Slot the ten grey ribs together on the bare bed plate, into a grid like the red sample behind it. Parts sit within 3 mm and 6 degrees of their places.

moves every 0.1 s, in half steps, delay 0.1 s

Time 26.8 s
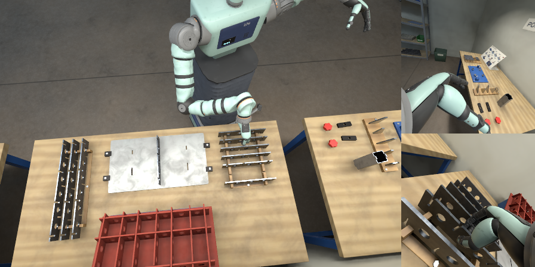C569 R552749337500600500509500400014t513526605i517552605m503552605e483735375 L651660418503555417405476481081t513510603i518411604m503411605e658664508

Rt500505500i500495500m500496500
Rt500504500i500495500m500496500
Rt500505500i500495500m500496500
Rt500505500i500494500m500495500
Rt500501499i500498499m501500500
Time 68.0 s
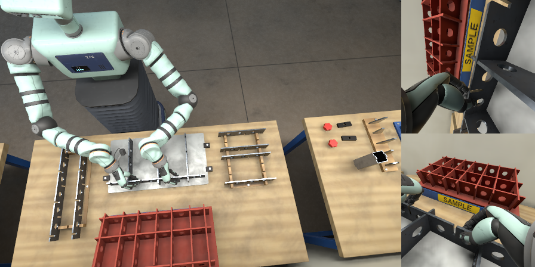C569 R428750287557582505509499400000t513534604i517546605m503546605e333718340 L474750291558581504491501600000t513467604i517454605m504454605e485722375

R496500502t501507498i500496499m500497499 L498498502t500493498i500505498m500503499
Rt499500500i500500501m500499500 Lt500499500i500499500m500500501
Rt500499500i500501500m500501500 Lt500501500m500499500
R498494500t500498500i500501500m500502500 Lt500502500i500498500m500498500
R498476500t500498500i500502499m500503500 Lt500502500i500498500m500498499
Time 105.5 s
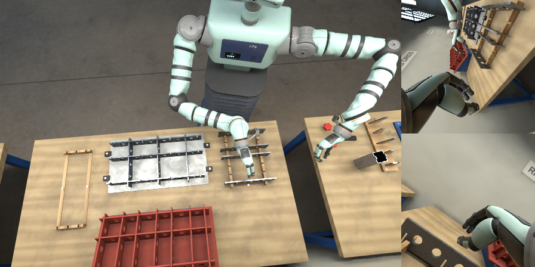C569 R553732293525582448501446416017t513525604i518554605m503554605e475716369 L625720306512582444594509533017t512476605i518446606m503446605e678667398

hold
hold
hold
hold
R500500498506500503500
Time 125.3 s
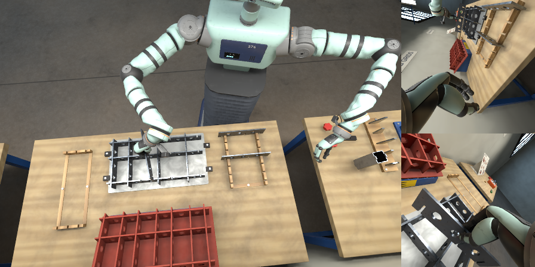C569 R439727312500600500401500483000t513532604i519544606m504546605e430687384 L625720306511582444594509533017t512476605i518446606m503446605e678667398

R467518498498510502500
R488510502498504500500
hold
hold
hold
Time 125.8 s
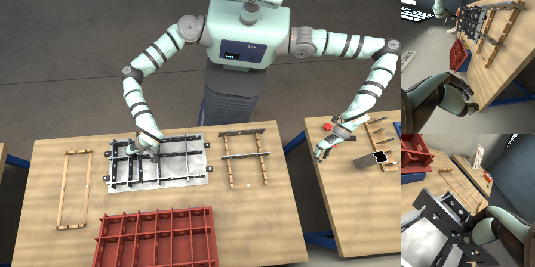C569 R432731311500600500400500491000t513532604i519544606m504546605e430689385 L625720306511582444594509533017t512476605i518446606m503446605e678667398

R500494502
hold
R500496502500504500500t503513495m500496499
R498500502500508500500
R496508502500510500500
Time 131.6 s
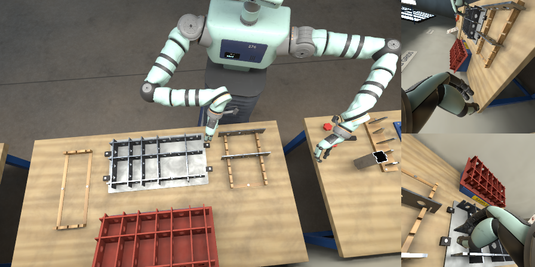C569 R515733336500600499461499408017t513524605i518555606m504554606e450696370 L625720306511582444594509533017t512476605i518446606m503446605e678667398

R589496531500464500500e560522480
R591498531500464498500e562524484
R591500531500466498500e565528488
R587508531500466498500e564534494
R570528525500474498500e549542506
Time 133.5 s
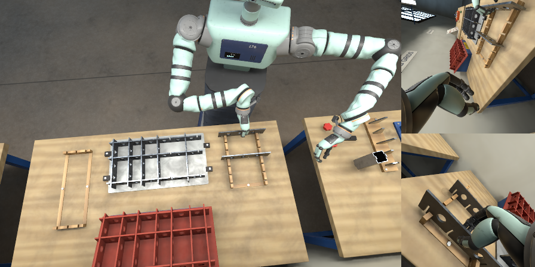C569 R552749347500600500509500400017t513524605i518555606m504554606e475714368 L625720306511582444594510533017t512476605i518446606m503446605e678667397

R494500501
Ri500492499m500494499
R498498502t499505500i500492499m500494499
Rt499505500m500494500
Rt500503500i500497500
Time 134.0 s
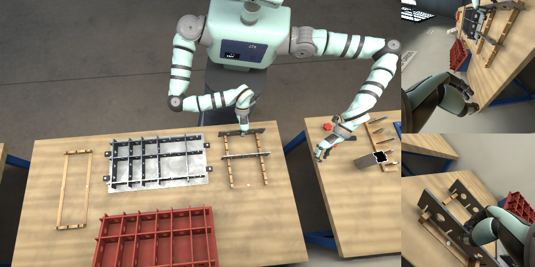C569 R551749347500600500509500400003t513530605i518546606m504546605e474714368 L625720306511582444594510533017t512476605i518446606m503446605e678667397

Rt500504498i500497498m500500499
Rt501509496i499494497m500498497
Rt502514495i499491496m500497497
Rm500496498
hold
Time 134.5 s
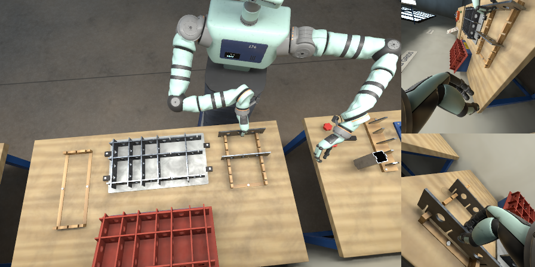C569 R551749347500600500509500400001t513532604i517545605m504546605e474714368 L625720306511582444594510533017t512476605i518446606m503446605e678667397

hold
R498494502
R498490502
R498476502
R498456502
R496428501500498500500
R492406499500494500500
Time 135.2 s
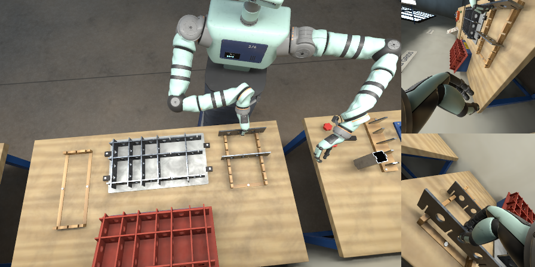C569 R551745347500600500509500400001t513532605i517545606m504546605e475712367 L625720306511582444594510533017t512476605i518446606m503446605e678667398

R479410491500484500500
R463428483500472500500
R455456478500466500500
R453482476500466500500
R455494478500464500500
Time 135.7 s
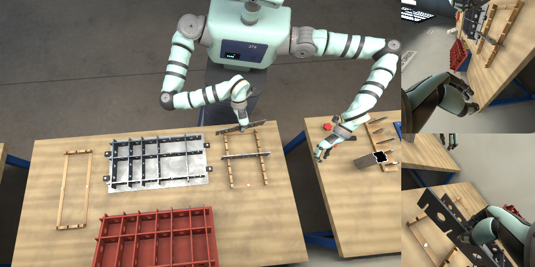C569 R544726343500600500528500404001t513532605i518545606m504546605e466704365 L625720306511582444594510533017t512476605i518446606m503446605e678667398

R457496479500464500500
R459496479500464500500
R459496479500464500500
R457494479498464500500
R457494479498464500500
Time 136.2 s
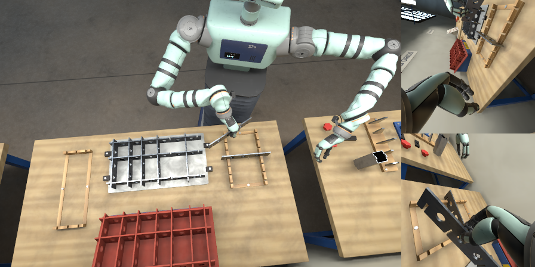C569 R533726336500600500559500419001t513532605i518545606m504546605e452708374 L625720306511582444594510533017t512476605i518446606m503446605e678667398

R459496479500464500500e478508521
R459496481500464500500t500512495e484508516
R459494481500464500500
R459496479500464500500
R459494479498462500500
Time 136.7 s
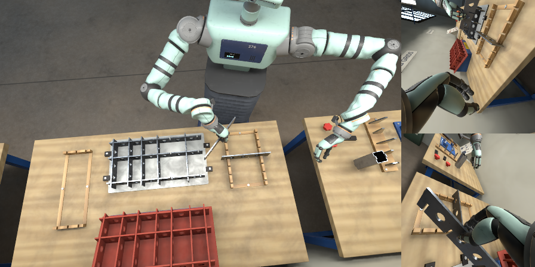C569 R521726330500600500583500445001t513532604i518545606m504546605e445710379 L625720306511582444594510533017t512476605i518446606m503446605e678667398

R457494479498464502500
R457494479500464502500
R459494479500464500500
R457496479500464500500
R457496479500464500500
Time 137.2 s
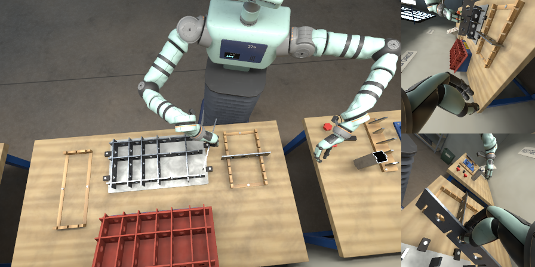C569 R510726323500600500597500477001t512532604i517545605m504546605e443707379 L625720306511582444594509533017t512476605i518446606m503446605e678667398

R459500479498466500500
R461506483498470502500
R472514487500480502500
R483518494500488502500
R492510499
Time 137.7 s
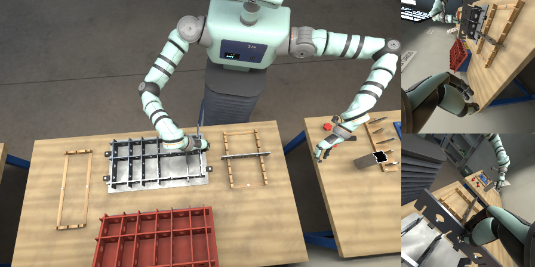C569 R500729317500600501600500507001t512532604i517545605m504546605e446704376 L625720306511582444594509533017t512476605i518446606m503446605e678667398

hold
hold
hold
R502504502500504500500
R502514500500506500500
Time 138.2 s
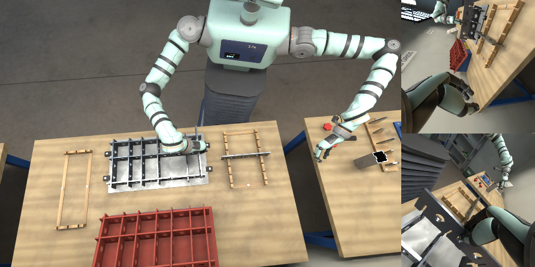C569 R499731317500600500600500509001t512532604i517545605m504546605e446704376 L625720306511582444594509533017t512476605i518446606m503446605e678667398

R500518502
R500518502
R500516502
R499514504t502512496m500495498
hold
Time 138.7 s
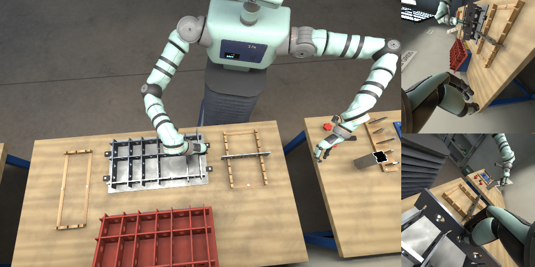C569 R499737316500600501600500506001t512532604i517545605m504546605e447708377 L625720306511582444594509533017t512476605i518446606m503446605e678667398

hold
hold
R499508504
R499522504e511522505
R499522504e513522504
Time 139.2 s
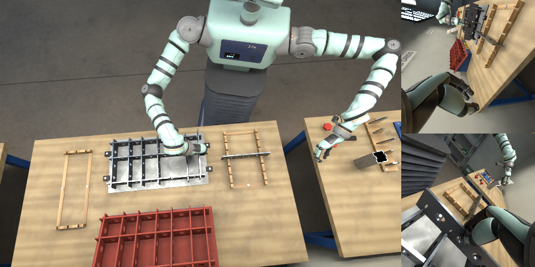C569 R499739317499600501600501506001t513532604i517545605m504545605e447709377 L625720306511582444594509533017t512476605i518446606m503446605e678667398

R499516504e508512503
R499508504498498500500e504504501
R498506502
hold
hold
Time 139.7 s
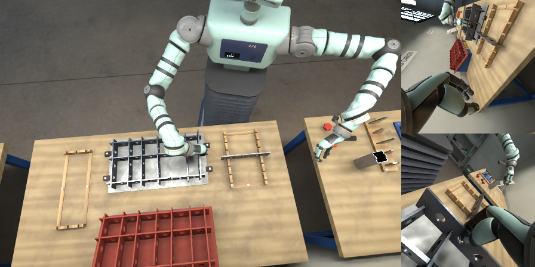C569 R499743317500600499600500507000t513532604i517544605m504545605e449712378 L625720306511582444594510533017t512476605i518446606m503446605e678667398

R496498502502498500500
R496490502502496500500
R498492502500496500500
R498496502
R499504504500498500500
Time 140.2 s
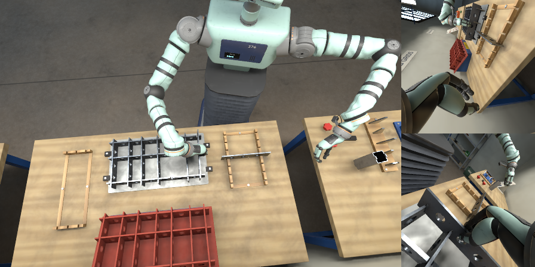C569 R499743317500600500600500509000t513532604i517545605m504545605e449712378 L625720305511582444594509533017t512476605i518446606m503446605e678667398

R499510504
R498510502
hold
hold
hold
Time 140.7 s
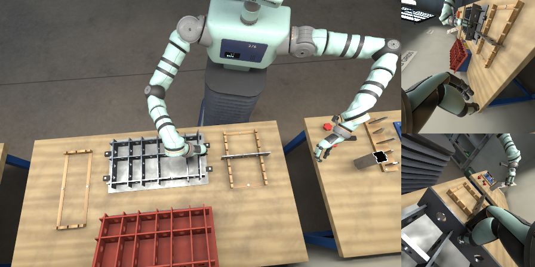C569 R499744317500600500599500510000t513532604i517544605m504544605e450712378 L625720306511582444594510533017t512476605i518446606m503446605e678667398

R498498502500498500500
R498490502500494500500
hold
R498496502500498500500
R499502504
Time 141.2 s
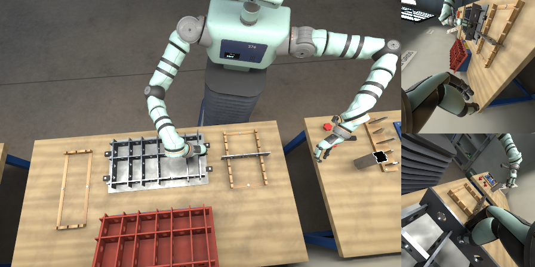C569 R499743317500600500599500513000t513532605i517545605m504545605e450711377 L625720305511582444594509533017t512476605i518446606m503446605e678667398

R499508504
R498506502
hold
hold
hold
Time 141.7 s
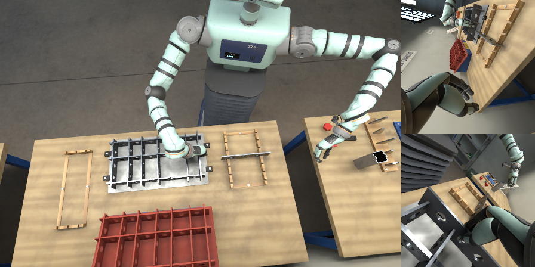C569 R499746317500600501599500513000t513532605i517545605m504545605e450712377 L625720306511582444594509533017t512476605i518446606m503446605e678667398

R501504504t500512495m500496497
R500512502
R498516502
R498518502t500510497i500494498m500498499
R500512502t500503499i500498499m500499500
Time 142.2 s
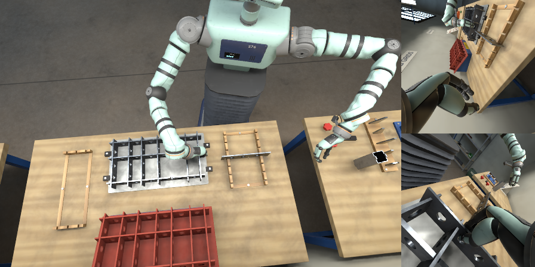C569 R499750317500600501599500513000t513531604i517544605m503544604e451714378 L625720306511582444594509533017t512476605i518446606m503446605e678667398

R500502502t500499500i500501500m500501500
Rt500499500
R498492502t500499500i500502500m500502500
R498476502t500498500i500503500m500503500
R501456504498500498500t500495500i500507500m500507501
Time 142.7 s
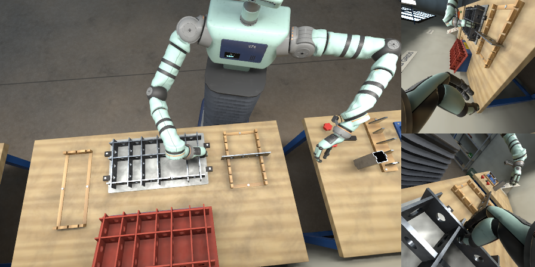C569 R499750317500600500599500513004t513529605i518546605m503546604e451715378 L625720306511582444594509533017t512476605i518446606m503446605e678667398

R507432505496506497500t500494500i500508500m500507501
R515420506495514495500t500497500i500506500
R523440509493524491500m500503500
R532468512491530489500
R534484512489532489500
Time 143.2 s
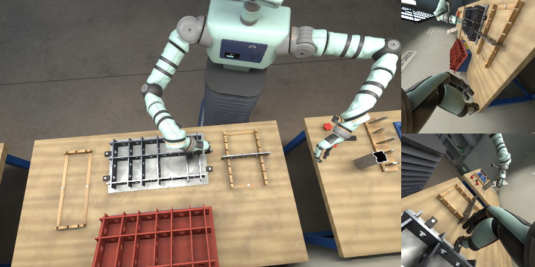C569 R503735318503600496600497503017t513524605i518554605m503553605e447710379 L625720306511582444594510533017t512476605i518446606m503446605e678667398

R536492510489532489500e503538524
R536494510491534489500e509538521
R537494509493534491500
R537496507493534493500
R539496507493534493500
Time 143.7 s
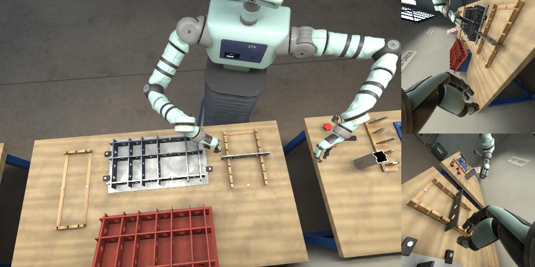C569 R513732319509598484595487471017t513524605i518554605m503554605e447719385 L625720306511582444594510533017t512476605i518446606m503446605e678667398

R539496507495534493500
R539496507497536494500
R541496505498536496500e538524497
R543496503499536496500e545524492
R543496503501536496500e547518488
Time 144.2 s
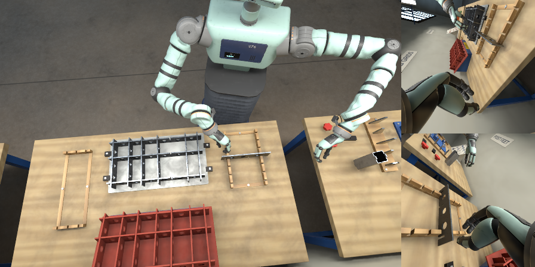C569 R526732320507597478577481439017t513524605i518554605m503554605e453725386 L625720306511582444594509533017t512476605i518446606m503446605e678667398

R540496501503534496500e551514485
R540496499506534497500
R542498499506536499500
R542498499508536499500
R542498499510534499500
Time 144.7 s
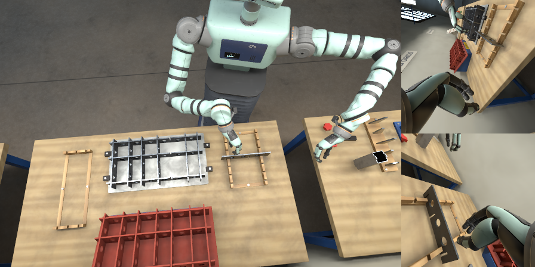C569 R538732319502598482551483416017t513524605i518554605m503554605e468729381 L625720306511582444594509533017t512476605i518446606m503446605e678667398

R542498497512532498500e555484473
R540498495512532498500e540468463
R540502495514534498500e542464464
R537510493514532498500e543466470
R534528496510526499500e527470478
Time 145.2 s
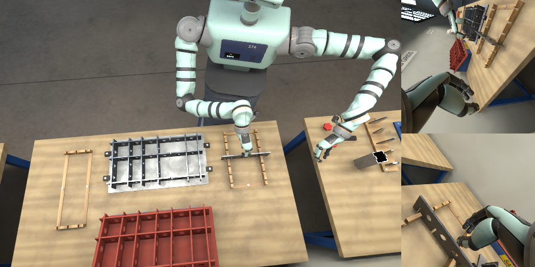C569 R550733318499600494521494402017t513524605i518554605m503554605e483724373 L625720306512582444594509533017t512476605i518446606m503446605e678667397

R524546499508520499500e512478484
R510548501506510499500e501492494
R500542500e496504502
R498534502e495508507
R499526504
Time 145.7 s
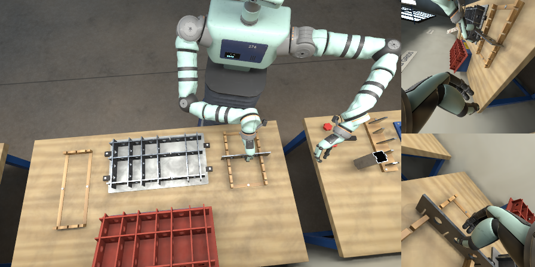C569 R554746317499600500509500400017t513524605i518554605m503554605e486720370 L625720306511582444594509533017t512476605i518446606m503446605e678667397

R498514502
hold
hold
hold
R496498502500500498500t500506500i500495500m500495500
hold
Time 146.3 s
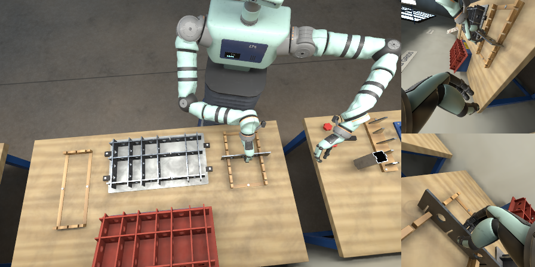C569 R554749317499600500509500400017t513524605i518554605m503554605e486721371 L625720306511582444594510533017t512476605i518446606m503446605e678667398

R498498502500500498500t500506500i500495500m500495500
Rt500506500i500494500m500495500
Rt500505500i500495500m500495500
Rt500505500i500494500m500495500
Rt500503499i500498499m500499499
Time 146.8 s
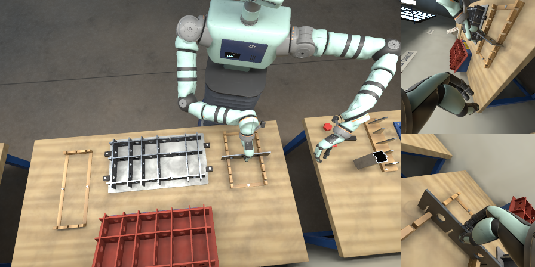C569 R554749317500600500509500400003t513532605i518547606m503547606e485721372 L625720306511582444594510533017t512476605i518446606m503446605e678667398

Rt500509497i500495498m500498499
Rt501514494i499493496m501497497
Rt501514494i499492496
Rt501514494i499490496m501494497
Rt501513495m500494498
